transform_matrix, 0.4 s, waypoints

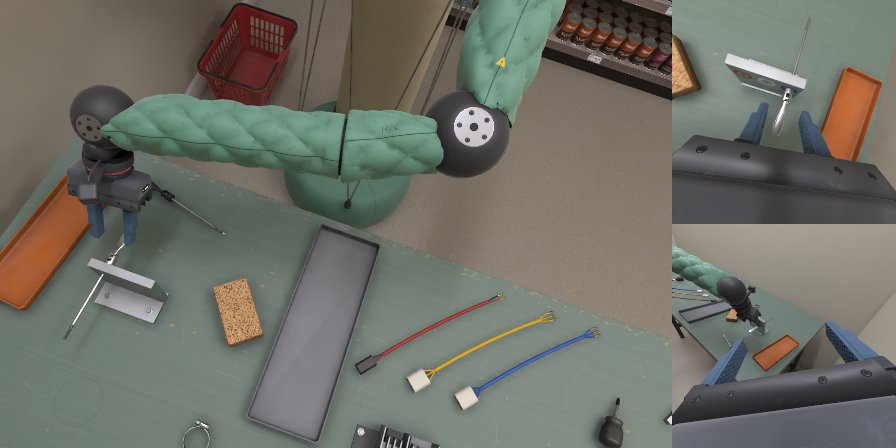R 698 -455 361, 69 68 -23, 71 -58 40, 110. L 870 -117 112, 49 13 -86, 26 -96 0, 44. Camera 993 281 847, -41 -11 -91, -48 87 11
right matrix: -0.140 0.709 0.691 0.698 0.440 -0.581 0.685 -0.455 0.887 0.400 -0.231 0.361; gripper: 0.110
left matrix: 0.830 0.263 0.493 0.870 0.227 -0.965 0.132 -0.117 0.510 0.003 -0.860 0.112; gripper: 0.044

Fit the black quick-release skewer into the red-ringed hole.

right matrix: -0.141 0.709 0.691 0.698 0.441 -0.580 0.685 -0.455 0.886 0.401 -0.231 0.360
left matrix: 0.634 0.685 0.358 0.810 0.601 -0.728 0.329 -0.134 0.486 0.007 -0.874 0.107
